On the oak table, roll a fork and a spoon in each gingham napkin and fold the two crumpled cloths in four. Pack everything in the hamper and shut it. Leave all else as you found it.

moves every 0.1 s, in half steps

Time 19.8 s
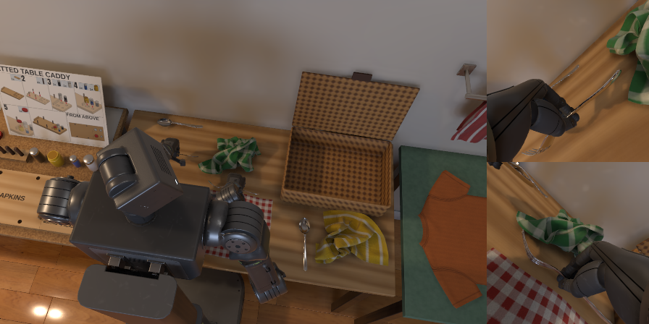C563 R495840393501600506514494599000t513536604i519541605m504540604r489537602l477539592e523792298 L440838426501600503485503401000t512464603i519461604m504459605r490458602l477458591e379791351

R502500464506500498500 L467500437506500500500
R502500462508500500500e508486462 L467502437508500500500t506486494
R500498462508500500500 L467502437508500500500
R500498462508500500500 L467502435508500500500
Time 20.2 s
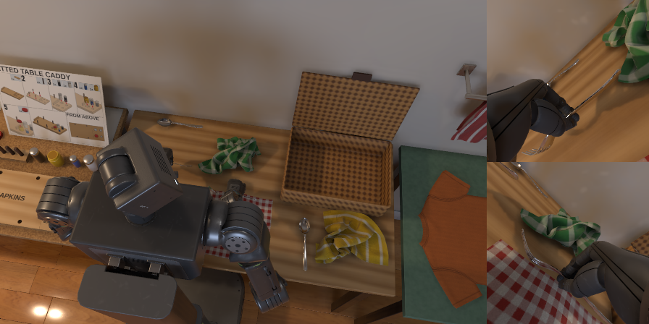C563 R496840387502600510514490599000t513536604i519541605m504540604r489537602l477539592e523789292 L435839416501600507485507401000t512464603i519461604m504459605r490458602l477458591e372790342

R500498462506500500500l500499499 L467500435508500500500i497510495
R502498464506500500500 L467500435508500498500
R502500464506500498500 L469500435508500498500e458480446
R502500464508500498500 L469502437
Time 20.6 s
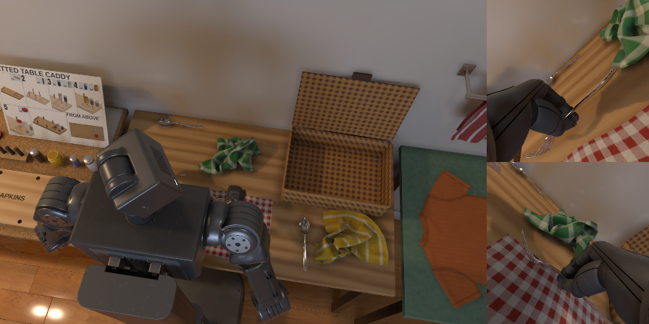C563 R496840381502599513514487598000t513536604i519541605m504540604r489537602l477539591e523787285 L430839406502599511486511402000t512463603i519460605m504459605r490459602l477458591e366788332

R502500462 L469502437506500500500t506487495i498510495
R502498464508500500500 L467502437506500500500
R502500464508500500500 L467500437508500500500t503488495
R502502464508500500500 L467502437508500500500t503491497i502508497m500502499r499500500
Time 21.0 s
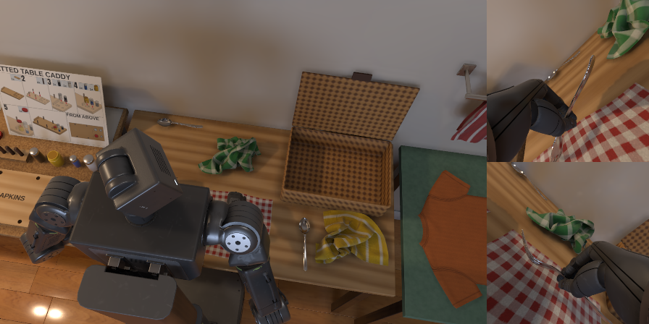C563 R496840376503599517514483597000t513536604i519541605m504540604r489537602l477539591e523784279 L425839396502599515486515402000t511464604i515459605m504459605r490459601l477458591e360784324

R500506466506500500500 L467502437508500500500t503493498i502507498r499499500
R501514472 L469506437508500500500t503494498i502506498m500501499
R501522480504500500500 L469510441508500500500t502494498m500502499r500501500
R501526488 L476524455t502492497i499506497
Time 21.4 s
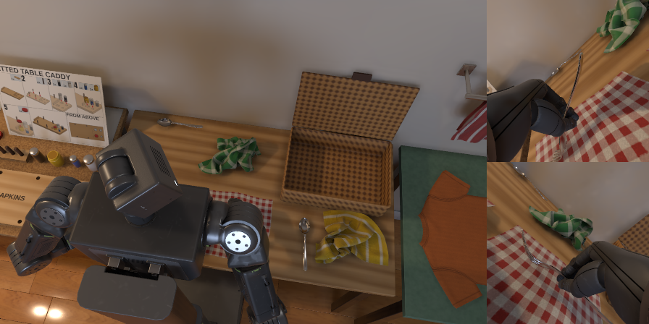C563 R496842371503598520514480597000t513536604i519541605m504540604r489537602l477539591e521781274 L419840387503598519486520403000t511465604i518460605m504459605r489457602l477458591e355780314

R500526494e492502498 L485536471t502491497i498506497r501502499e497492478
R500524498e494504504 L493540484t503489496i498507497m500503499r501503499
R500520500e496506504 L498536494r501502499
Re496504504 L500524498t504490497i500505498m500502499r500499500
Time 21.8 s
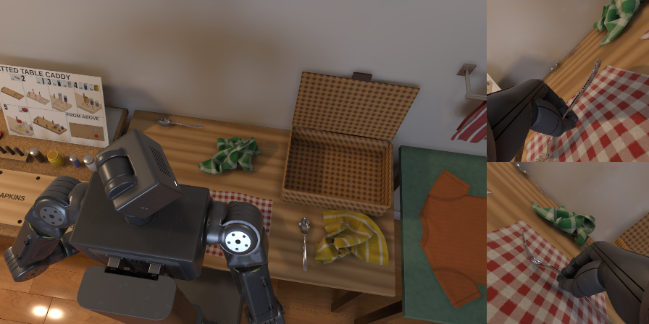C563 R496846371503598521514479597000t513536604i519541605m504540604r489537602l477539591e519782274 L418845383503598521486521403000t510465604i517462604m503459605r490460601l477458591e355779311

Lt503494498i500503499r500499501
hold
Lr500499500
Li500502499m501501499r500501500l500498500
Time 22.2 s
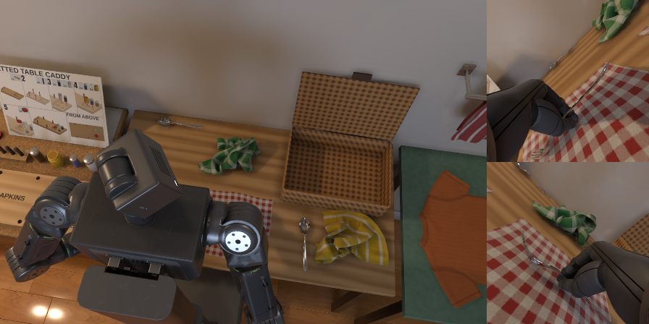C563 R496847371503598521514479597000t513536604i519541605m504540604r489537602l477539591e519782274 L417847383503598521486521403000t510465604i517460605m503459605r490458602l477458591e356779311

hold
Li500504498m500502499r499500500l500499500
L502500502t503493498i499505498
R502500502 L502500504r500501500
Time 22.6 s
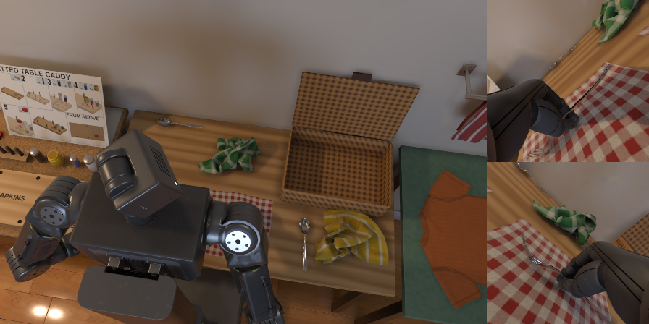C563 R496847371503598521514479597000t513536604i519541605m504540604r489537602l477539591e519782274 L417847383503598521486521403000t510465604i518461604m503459605r489459602l477457591e356779311

hold
Lr500501500
Lm501502499
L500500500r500501500
hold
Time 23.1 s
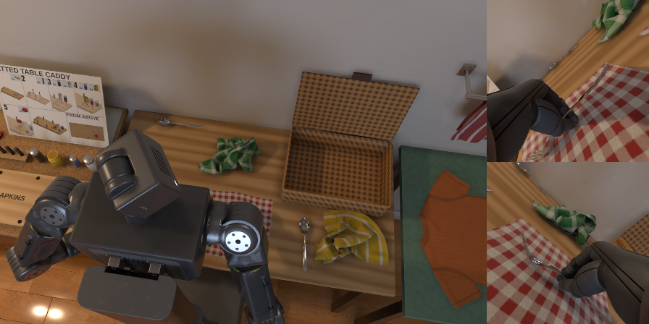C563 R496847371503598521514479597000t513536604i519541605m504540604r489537602l477539591e519782274 L418847383503598521486521403000t510465604i517461604m504459605r489460602l477457591e356780312

hold
Rt501506498i499496499m500499500 Lt503495498i500502499m500500499r500498500l500498501
R500502500t501500500i500499500m500499500l500500501 Lt503505500i501491502m500492500r500493500l499491501
Rt500499500i500501500m500501500r500501500l500501500 Lt502515501i501482502m500484501r499478502l499484501
Rt500498500i500501500m500502500r500502500l500502500 Lt502518501i501479502m500481501r499477501l500483500
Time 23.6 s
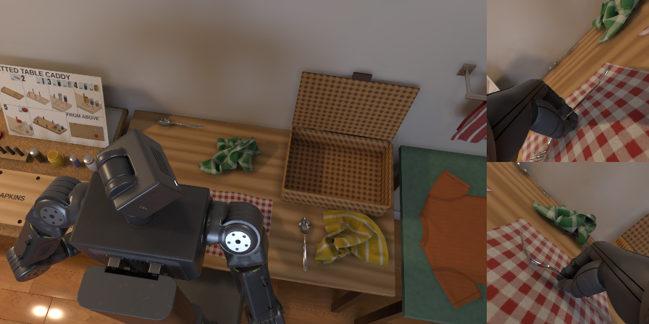C563 R496847371503598521514479597000t513534604i519543606m504540604r490537602l477540592e519782274 L418847383503598521486521403003t512469604i518456606m503452605r489453603l476449592e356780312

Ri500504501m500503500r500503500 Li500486499m500486500r500484500
Rt500498500i501506501m500505500r500505500l499504500 Li500490499l501493499
Rt500492500i501511501m500511501r499513501l499514501 Lr501499499
Rt500486500i500515500m500512500r500516501l499518501 Lm500499500
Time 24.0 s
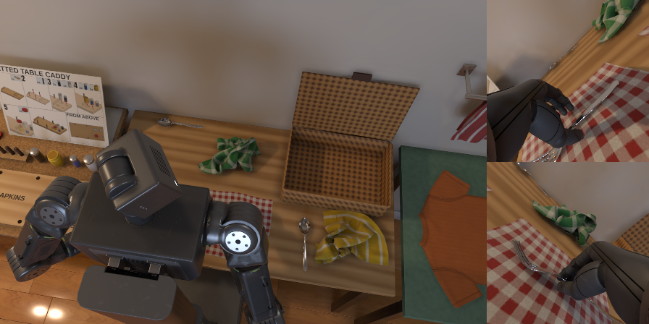C563 R496847371503598521514479597002t513531604i519546607m504546604r489543602l476545592e519782274 L418847383503598521486521403032t512483605i518439606m503438605r489437602l477437592e356780312

Rt500484500i500516499m500515501r499518501l500519500
Rt500490500i498512499m500512500r501510500
Rr500509500l501507499
hold
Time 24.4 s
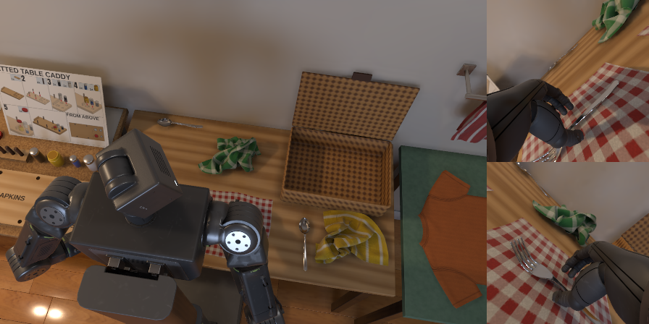C563 R496847371503598521514479597032t513517605i518561606m504561605r489559602l476563592e519782274 L418847383503598521486521403033t512484605i518438606m503438605r490437602l477436592e356780312

hold
hold
L500502500
hold
hold
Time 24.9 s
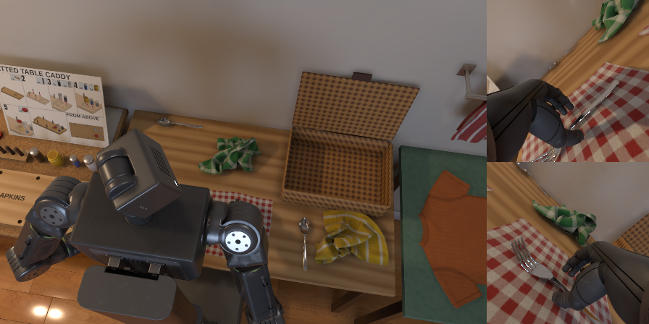C563 R496847371503598521514479597033t513516605i518562606m504562605r489563602l477565592e519782274 L418847383503598521486521403033t512484605i518438606m503438605r490437602l477436592e356780312

hold
R500502500
L500502500
hold
hold
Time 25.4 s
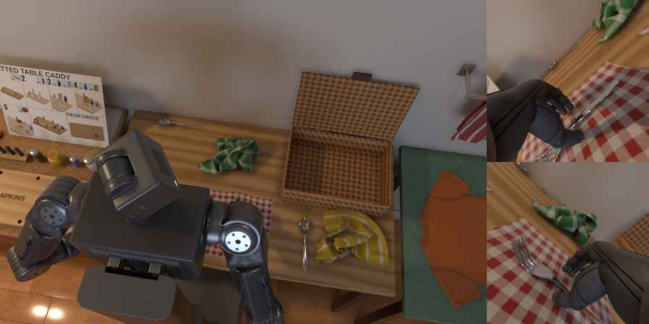C563 R496847371503598521514479597033t513516605i518562606m504562605r489563602l477565592e519782274 L418848383503598521486521403033t512484605i518438606m503438605r490437602l477436592e356780312

hold
hold
R502492500498500500500 L502492500498500500500
R502484500496500500500 L502484500496500500500
R500474500492500500500 L502474500494500500500
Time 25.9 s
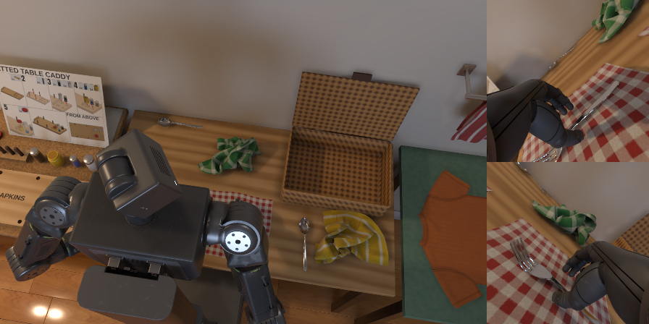C563 R497846371503598520514480597033t513516605i518562606m504562605r489563602l477565592e520782274 L418846383503598519486520403033t512484605i518438606m503438605r490437602l477436592e356779312

R500466502492500500500 L500466502492500500500
R500462502490500500500 L500462502490500500500
R500460502490500500500 L500460502490500502500
R500460502490500502500 L500460502490500502500
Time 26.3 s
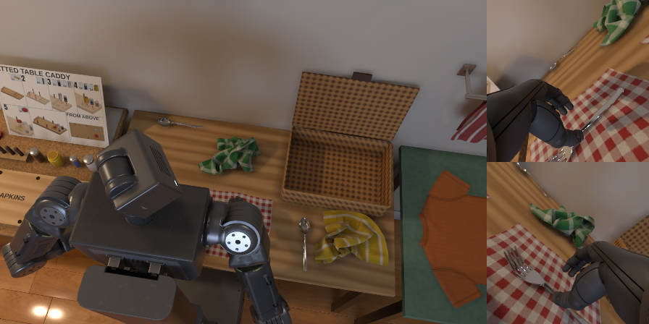C563 R497840371503599514514485598033t513516605i518562606m504562605r489563602l477565592e523782275 L418840383502599514486515402033t512484605i518438606m503438605r490437602l477436592e353778314

R500460500490500502500 L500460502490500502500
R500462500490500502500 L500462502490500500500
R500466500490500500500 L500464500490500500500
R500472502492500500500 L500470500
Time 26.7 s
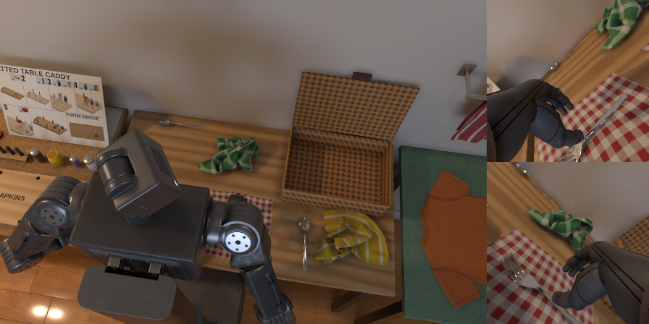C563 R497834371502600509515491599033t513516605i518562606m504562605r489563602l477565592e526781277 L418835383502600509486509401033t512484605i518438606m503438605r490437602l477436592e351777316

R500478502494500500500 L502476500494500500500
hold
R500492500
hold
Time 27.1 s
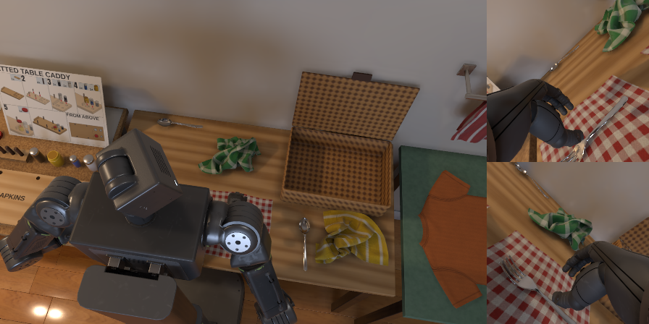C563 R496832371501600507515493599033t513516605i518562606m504562605r489563602l477565592e527782278 L418832383502600507486507401033t512484605i518438606m503438605r490437602l477436592e350777318

hold
hold
R512500495500508500500t500502500i500499500m500498500r500498500l500498500 L503500516t500498500i500502500r500502500l500501500
R526502491498516502500t500505499i500497499m500499500e499492488 L508500534i500501500m500501500
R541502484498526502500t500501500i500499500m500499500e493488478 L512502554
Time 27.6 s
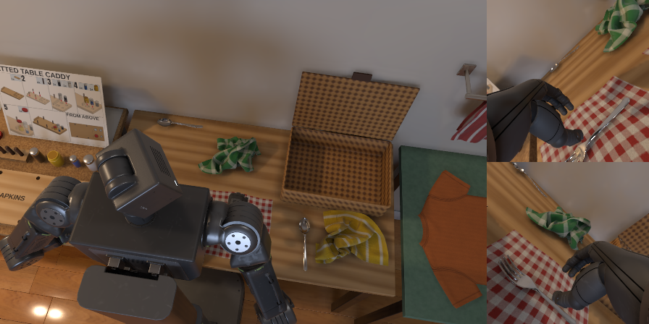C563 R498832370501600507518493598030t513518604i518561605m504561605r489562602l477563592e526781277 L418832385502600507486507401031t512483605i518439606m503438605r490439602l477437592e351777319

R553502480498534502500m500499500e489486472 L517502567
R559502477498538500500 L519502577m500501500
R561502477500540500500 L520502581e529526565
R563502477500540500500 L520502583
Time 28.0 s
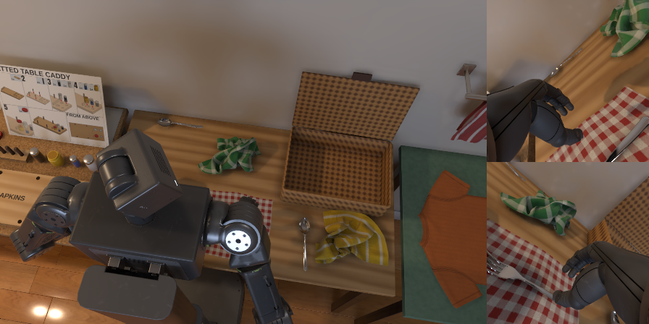C563 R506832367501600506536494593030t513518604i518561606m504560605r489561602l477563592e524779273 L421833397501600507486507401030t512482605i518439606m503439605r490439602l477437592e355782327

R563502475498540500500 L520502583
R563502475498540500500 L520502583500500500500
R563502475498540500500 L522502581
R563502477500540502500 L522502581
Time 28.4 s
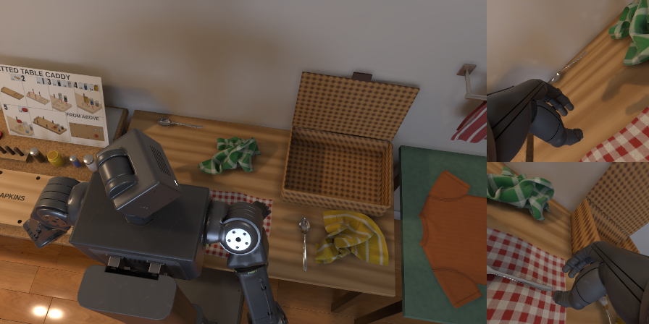C563 R516833363502600504556495583030t513518604i518561606m504560605r489561602l477563592e520778269 L424834410501600506486507401030t512482605i518439606m503440605r490439602l477437592e361785337

R563502475498542502500 L522502583500500500500
R563502475498542500500e478500493 L520502583
R563502475498542500500 L520502583
R561502475498540500500 L520500581
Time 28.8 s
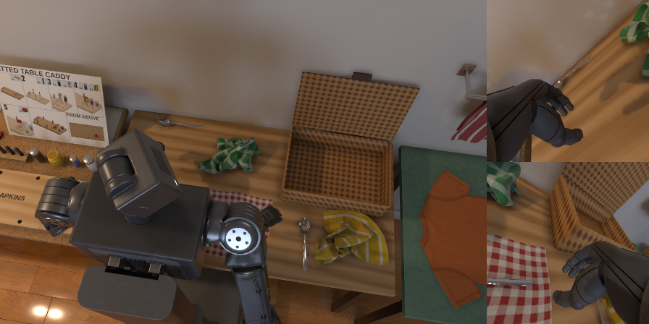C563 R527833359502600503573497568030t513518604i518561606m504560605r489561602l477563592e517777267 L427834423501600506486506401030t512482605i518439606m503440605r490439602l477437592e367787347

R561502475498540500500 L520500581500500500500
R561502475498540500500 L520500581
R561502475498540500500 L520502581
R563502475498540500500 L520502581e541490566
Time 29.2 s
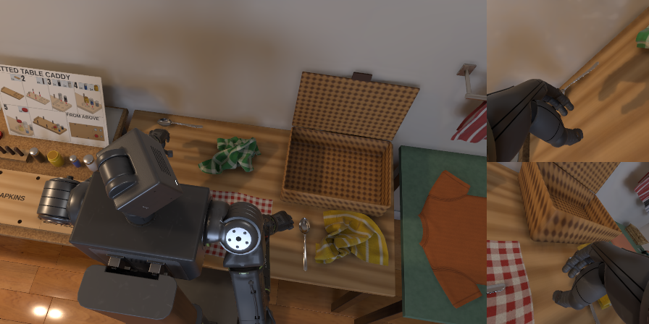C563 R536834356501600502586498550030t513518604i518561606m504560605r489561602l477563592e513778267 L431835436501600506486506401030t512482605i518439606m503440605r490439602l477437592e374787357

R563502475500540500500 L520502581
R563502475500540502500e493512514 L520500581500500500500
R561502475498540502500e495514516 L520500581
R561502475498542500500e497516520 L520500581
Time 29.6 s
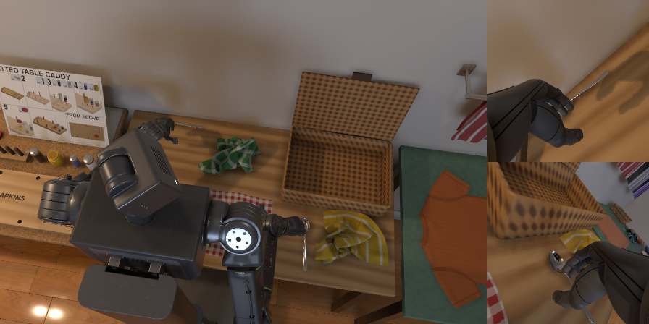C563 R546834352501600501595499530030t513518604i518561606m504560605r489561602l477563592e511780269 L434835450501600505485505401030t512482605i518439606m503440605r490439602l477437592e381785367

R561502475498540500500 L520502581
R559500477498538500500 L519502575
R553500478498534500500 L517500569
R545500482500530500500 L515500557
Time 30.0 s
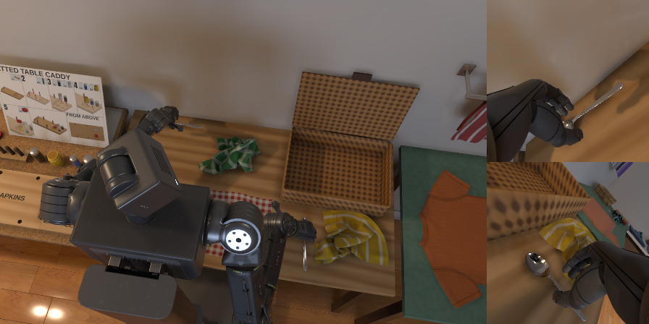C563 R556834348500600500600500509030t513518604i518561606m504560605r489561602l477563592e511782273 L437836462501600505485505401030t512482605i518439606m503440605r490439602l477437592e390781376

R535500484500524500500 L512498544
R522500489 L507498528
hold
hold
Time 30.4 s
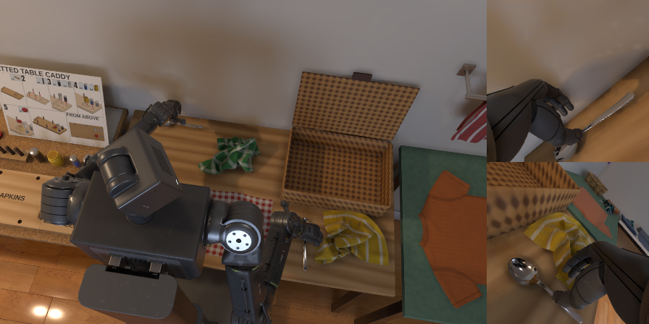C563 R561835346500600500600500499030t513518604i518561606m504560605r489561602l477563592e511784275 L439836468501600505486505401030t512482605i518439606m503440605r490439602l477437592e395778381

hold
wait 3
L498498496
hold
R498498498
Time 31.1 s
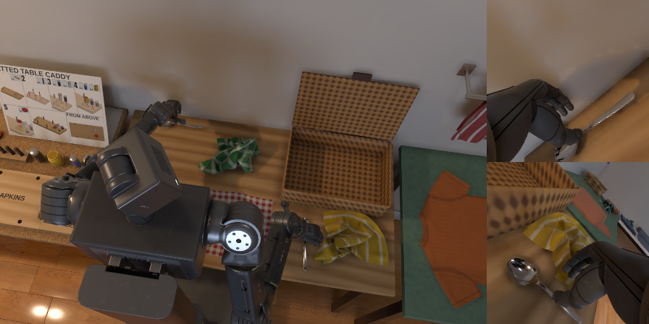C563 R561835346500600500600500499030t513518604i518561606m504560605r489561602l477563592e511784275 L439836468501600505486506401030t512482605i518439606m503440605r490439602l477437592e395778381

hold
hold
R500506498500502500500 L498506498
R500514498 L498512498498500500500
R500524498 L498522498
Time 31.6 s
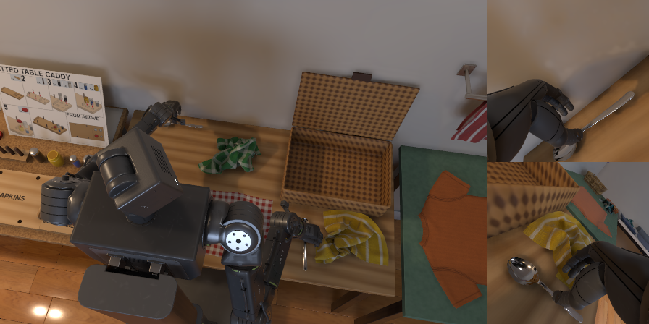C563 R561836346500600500600500498030t513518604i518561606m504560605r489561602l477563592e511784275 L439837468501600505486505401030t512482605i518439606m503440605r490439602l477437592e395778381

R498530498500502500500 L496526500496500500500
R498534498 L496530500
R498536498500502500500 L496532500496500502500
R498536498500504500500 L498532500
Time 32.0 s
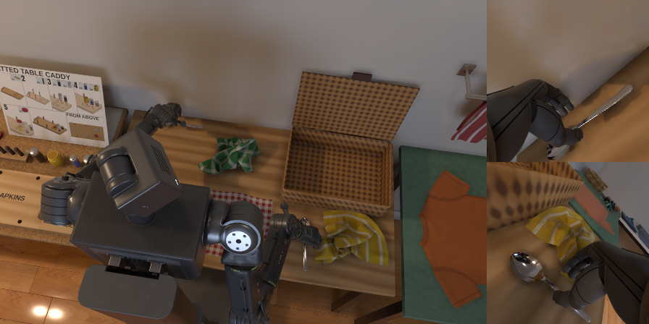C563 R561841346500600500600500497030t513518604i518561606m504560605r489561602l477563592e510785276 L438842469500600503486503401030t512482605i518439606m503440605r490439602l477437592e397778382

R498536498 L498532500496500500500
R500534496e500504510 L496530500496500500500
R500532498500502500500e502504508 L496528498
R500526498e504504506 L498522498
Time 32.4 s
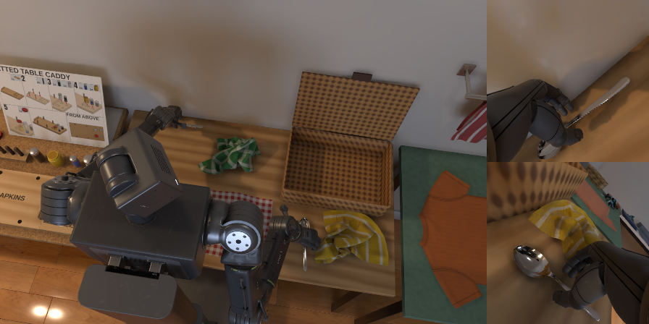C563 R561847346500600500600500496030t513518604i518561606m504560605r489561602l477563592e509786278 L438847469500600501485501401030t512482605i518439606m503440605r490439602l477437592e401776383

R500522498500502500500 L498518498498500500500
hold
hold
hold
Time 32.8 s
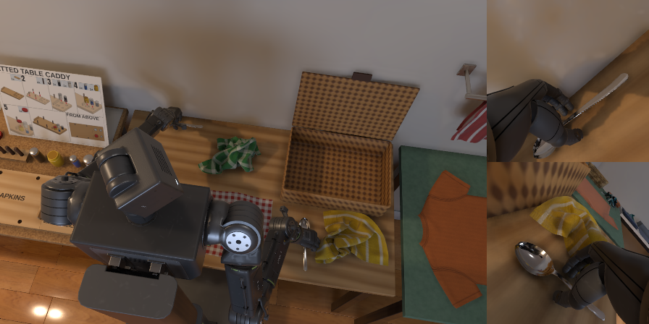C563 R561849346500600500600500495030t513518604i518561606m504560605r489561602l477563592e509786279 L438849469500600500485500401030t512482605i518439606m503440605r490439602l477437592e402776384

hold
Rt500503500i500496500m500498500r500496500l500497500 Lt500497500i500504500m500503500r500503500l500503500
Rt500505500i500494500m500496500r500494500l500495500 Lt500494500i500506500m500505500r500505500l500505500
Ri500494500r500494500l500495500 Li500507500m500505500r500505500l500505500
Rt500505500i500494500m500496500r500494500l500495500 Lt500495500i500507500m500505500r500505500l500505500
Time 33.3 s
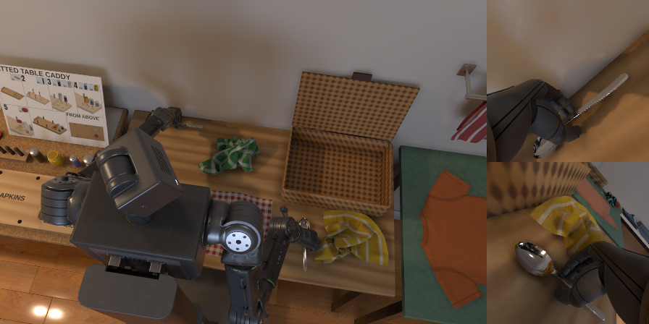C563 R561849346500600500600500495021t513522604i518555606m504557605r489555603l477558592e509786279 L438849469500600500485500401020t512477605i518445606m503444605r490444602l477442592e402776384

Rt500504500i500494500m500496500r500494500l500495500 Lt500495500i500507500m500505500r500505500l500505500
Rt500504500i500494500m500496501r500494500l500495500 Lt500495500i500507500m500505500r500505500l500505500
Rt500504500i500494500m500496501r500495500l500495500 Lt500495500m500505500r500505500l500505500
Rt500504500m500495500l500495500 Lt500495500m500505500r500505500l500505500
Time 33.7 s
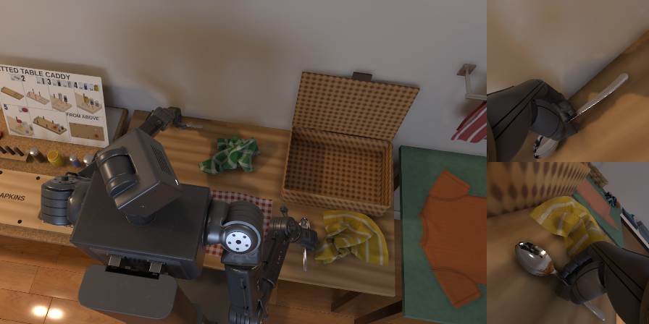C563 R561849346500600500600500495011t513527605i518548606m504552606r489549603l477552592e509786279 L438849469500600500485500401007t513471605i518453606m503450605r490450602l476448592e402776384

Rt500504500m500494500 Lt500495499i499503499m500501500
Rt500501499i500498499m500499499 Lt500498500i500500499m500502500
Rt500506498i500497498m500498499 Lt500499500
Rt500501500i500500499m500499500 Li500499500
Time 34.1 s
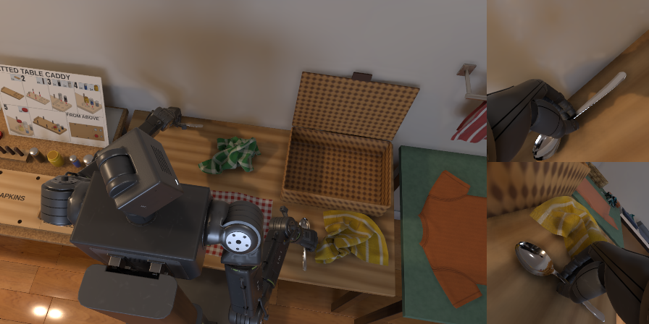C563 R561849346500600500600500495003t513531603i518545604m504549605r489548603l477549592e509786279 L438849469500600500485500401004t513469605i518453605m504452605r490452602l476450592e402776384

Rt500504499i500499500m500498500
Rt501507498i500496499m500497499r500493500l500493500
Rt501510497r500499500l500499500
Ri500494498m500498499r501494499l500495500
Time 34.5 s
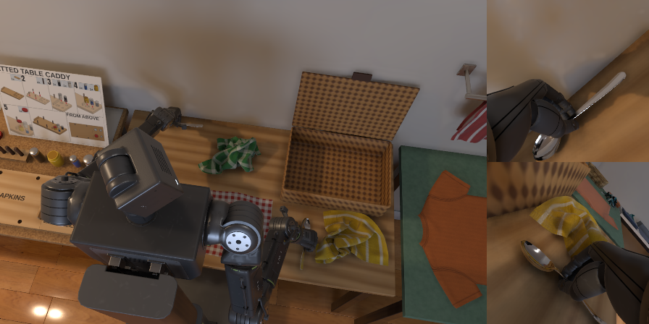C563 R561849346500600500600500495000t513536603i518544604m504546604r489545603l477546592e509786279 L438849469500600500485500401003t513469605i518453605m504453605r490453602l476450592e402776384

Rl500497500
Rm500499500
hold
Rt500503499i499496499l500499500
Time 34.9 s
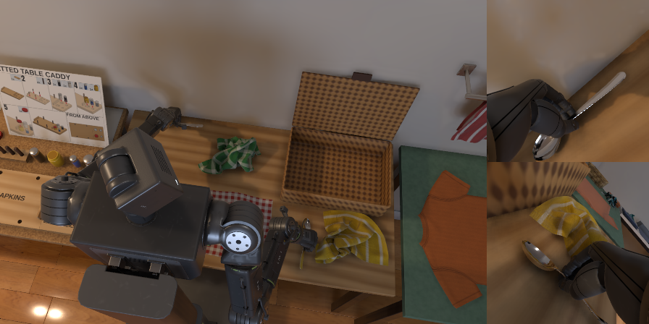C563 R561849346500600500600500495000t513536603i518544605m504545604r490542602l477543592e509786279 L438849469500600500485500401003t513469605i518453605m504453605r490453602l476450592e402776384

Rt500502499i499497499r500499500l500499500
Rt500501500
Rt500499501i500498500m500501501r500498500
Rt500499501i500499500
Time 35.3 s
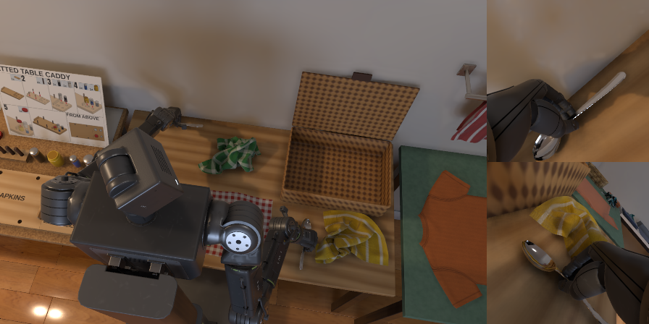C563 R561849346500600500600500495000t512534604i518544605m504545605r490541602l477542592e509786279 L438849469500600500485500401003t513469605i518453605m504453605r490453602l476450592e402776384

Rt500499500l500499500
hold
Rr500499500
Ri500503500m500501500r500508500l500506500
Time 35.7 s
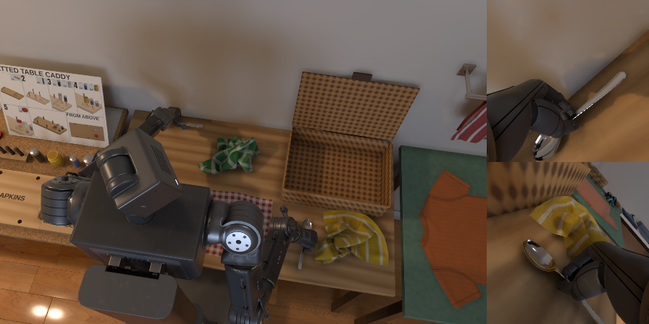C563 R561849346500600500600500495000t512533604i518543605m504545605r490540602l477541592e509786279 L438849469500600500485500401003t513469605i518453605m504453605r490453602l476450592e402776384

Rl500508500
Rt500499500r500507500
Rt500501500
R498496498t501505499i500498499m500499499 L498496498
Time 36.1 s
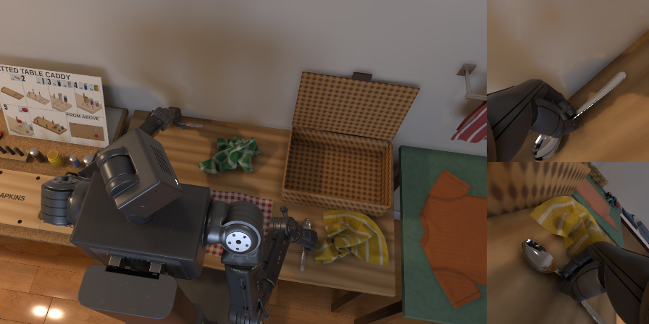C563 R561849346500600500600500495001t512533604i518546605m504546605r490548602l477549592e509786279 L438849469500600500485500401003t513469605i518453605m504453605r490453602l476450592e402776384

R498492498t501507498i500496499m500498499 L498492498
R498484498i499493498m500497499r500492500l499496500 L498484498
R498478498t500504499i499493499r500491500l500491500 L498478496
R500474498t500502499i500495499m500499500 L498474496
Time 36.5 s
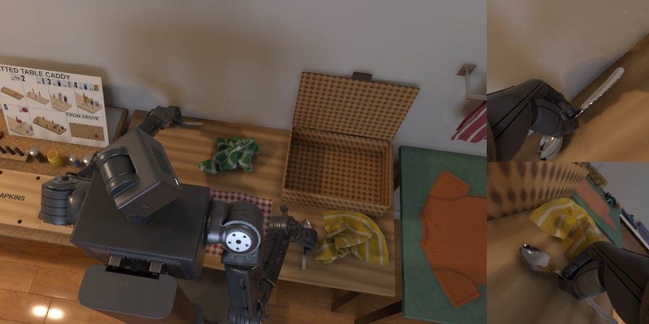C563 R560847346500600500600500495000t513535603i517544605m504544604r489541603l476544592e509786278 L438847469500600500485500401003t513469605i518453605m504453605r490453602l476450592e401776384

R500472498t500501500 L498472494
R500470498t501500500i500497499m500501501 L498470496
R498470498i500499500 L500470496
R498470498t501500500 L500472496
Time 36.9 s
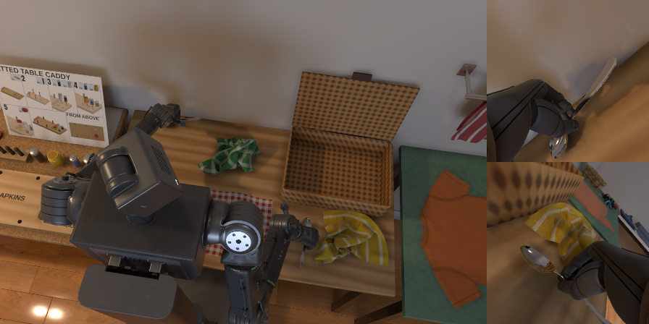C563 R561842346500600500600500495000t513534604i518544605m504545605r490539602l477540592e509786277 L438842468500600500486500401003t513469605i518453605m504453605r490453602l476450592e398777382

R498472498 L498474494
R500476498t499500500 L498476496
R500480498t499500500 L498480496
R500486498i500503499m500502500r500509500l500505500 L500484498
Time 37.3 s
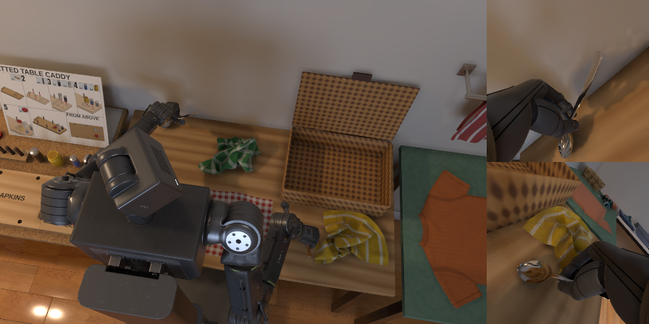C563 R561839346500600500600500495000t512533604i518543605m504545605r490539602l477540592e509785276 L438839468500600500485500401004t513469605i518453605m504453605r490453602l476450592e396778382

Ri500503500l500509500
hold
Rt500499500r500503500
hold
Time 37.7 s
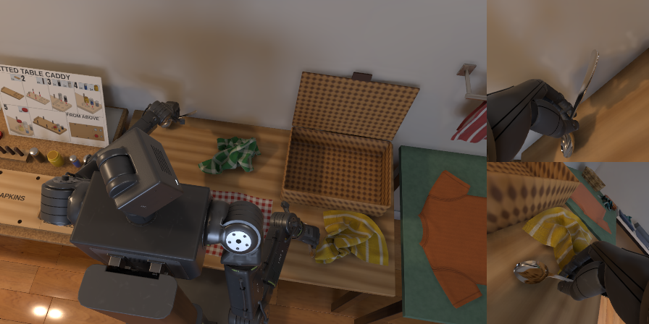C563 R561838346500600500600500495001t512533604i518547606m504546605r490548602l477549592e509785276 L438838468500600500485500401004t513469605i518453605m504453605r490453602l476450592e396778382

L498498498t500499499
hold
R498504500t501501500 L498504498
R498510500t501502500i499499499 L500510498
